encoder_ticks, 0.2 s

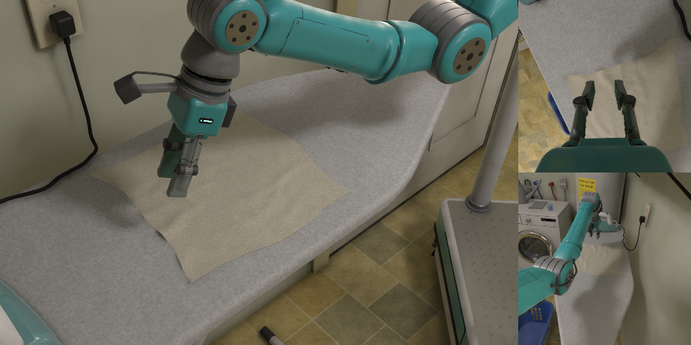R joints -34 56 61 0 -94 7, 1013 472 969, 32 21 -92, 46 -89 -5, 33. Camera 854 1068 1521, 5 -74 -67, -100 -7 0
1667,2686,2738,2050,977,2126,33

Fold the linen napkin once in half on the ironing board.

1708,2706,2683,2079,1041,2036,29
